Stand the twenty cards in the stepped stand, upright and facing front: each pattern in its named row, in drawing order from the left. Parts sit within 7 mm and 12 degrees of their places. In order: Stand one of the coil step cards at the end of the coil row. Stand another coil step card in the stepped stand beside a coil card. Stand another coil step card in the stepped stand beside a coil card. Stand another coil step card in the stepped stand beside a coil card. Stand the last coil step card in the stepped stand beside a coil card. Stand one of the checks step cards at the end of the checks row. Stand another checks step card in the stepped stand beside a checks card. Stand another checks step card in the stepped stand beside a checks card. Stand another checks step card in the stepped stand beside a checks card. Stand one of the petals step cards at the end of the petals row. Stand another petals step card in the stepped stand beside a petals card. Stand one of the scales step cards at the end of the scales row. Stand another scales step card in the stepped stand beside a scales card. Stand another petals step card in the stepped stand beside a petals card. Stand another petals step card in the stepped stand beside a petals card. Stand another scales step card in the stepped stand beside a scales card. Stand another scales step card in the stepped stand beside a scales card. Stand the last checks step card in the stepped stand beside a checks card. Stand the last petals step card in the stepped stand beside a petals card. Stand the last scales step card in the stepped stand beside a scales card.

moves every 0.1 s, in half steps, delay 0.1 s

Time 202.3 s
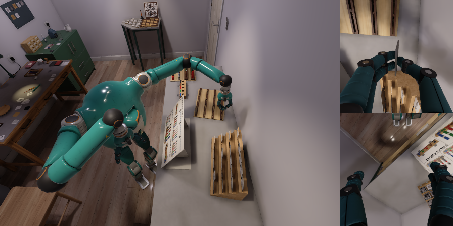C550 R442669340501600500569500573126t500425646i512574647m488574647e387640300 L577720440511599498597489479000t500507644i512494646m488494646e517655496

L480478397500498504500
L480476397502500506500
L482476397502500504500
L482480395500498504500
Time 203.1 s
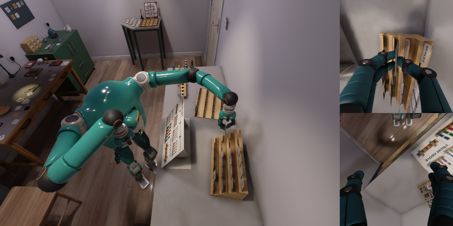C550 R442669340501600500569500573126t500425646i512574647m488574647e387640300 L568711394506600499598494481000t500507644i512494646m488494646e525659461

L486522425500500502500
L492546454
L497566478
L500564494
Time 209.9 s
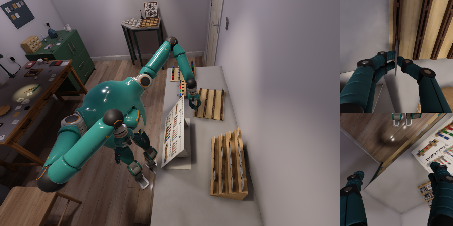C550 R442669340501600500569500573126t500425646i512574647m488574647e387640300 L531741469515599496596485476000t500507645i512493646m488493646e492634518

L520440455t500473482
L534450430
L541460414
L543464408
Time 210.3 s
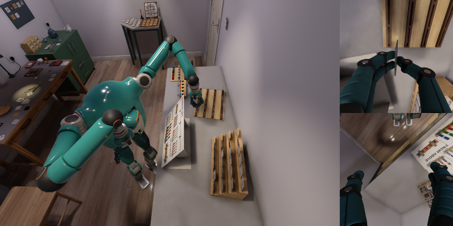C550 R442669340501600500569500573126t500425646i512574647m488574647e387640300 L535729460515599496596485476000t500506645i512493646m488493646e493634518

L543466406500498498500
L543466406
L543468406500498498500e563548437
L543468406
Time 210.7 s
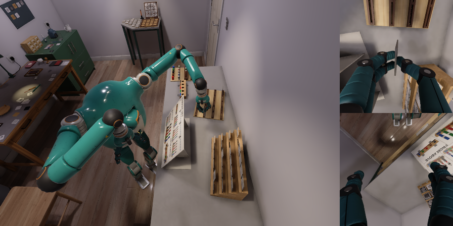C550 R442669340501600500569500573126t500425646i512574647m488574647e387640300 L544721439515599497596484477000t500506645i512493646m488493646e507646509

L543466408498498498500
L543458408498498498500
L541462410500498500500
L541464410500498498500
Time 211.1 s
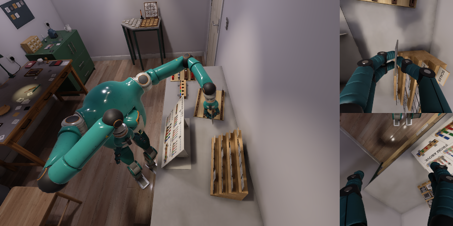C550 R442669340501600500569500573126t500425646i512574647m488574647e387640299 L554714419516599497596484478000t500506645i512493646m488493646e519655491

L543464408
L543464408498498498500
L543468408
L543478408500498498500
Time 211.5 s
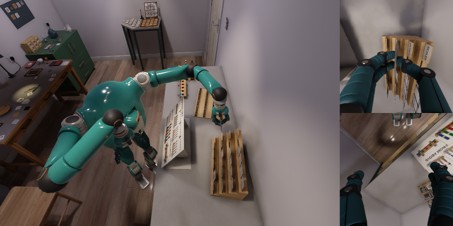C550 R442669340501600500569500573126t500425646i512574647m488574647e387641299 L563706399516599497596483480000t500506645i512493646m488493646e525658469

L538498418
L532520434
L522544459t500473483i500522487
L511562481
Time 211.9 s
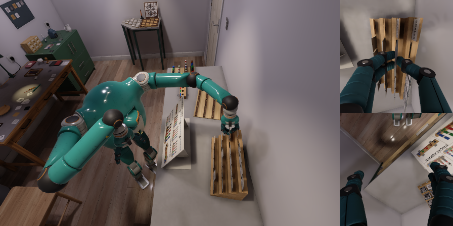C550 R442669340501600500569500573126t500425646i512574647m488574647e387641299 L571705381517599497597483480000t500506645i512493646m488493646e524659447

L504560496
L500542500
L500522500
hold
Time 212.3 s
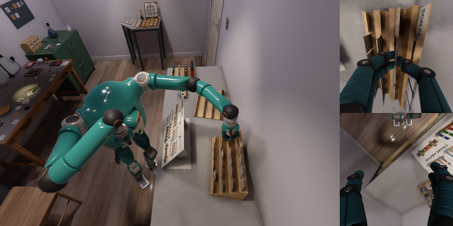C550 R442669340501600500569500573126t500425646i512574647m488574647e387641299 L572716378517598497597483480000t500506645i512493646m488493646e524664444

hold
hold
L500506500498498500500
L498512500498496500500
L498516500
